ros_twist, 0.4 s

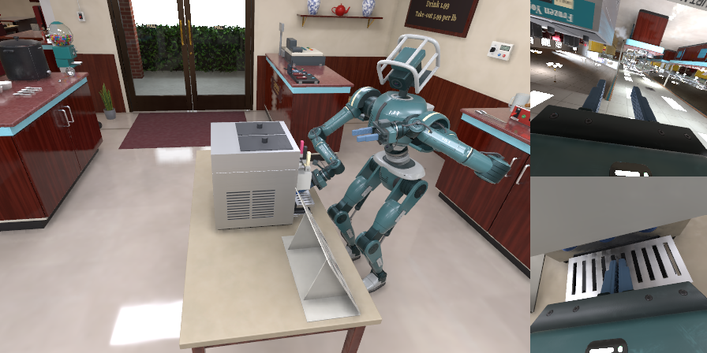R 509 -42 86, 76 -23 -61, -28 -96 2, 3. L 486 249 501, 93 -34 -16, 34 94 0, 46. Base. Camera 1236 1056 944, -36 -77 -52, -91 40 3

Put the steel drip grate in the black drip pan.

right_twist: {linear: {x: 0.027, y: 0.009, z: -0.006}, angular: {x: 0.00, y: 0.00, z: 0.01}}
right_gripper: {position: 0.000}
left_twist: {linear: {x: 0.000, y: 0.000, z: 0.000}, angular: {x: 0.00, y: 0.00, z: 0.00}}
left_gripper: {position: 0.046}
cmd_vel: {linear: {x: 0.000, y: 0.000}, angular: {z: 0.000}}
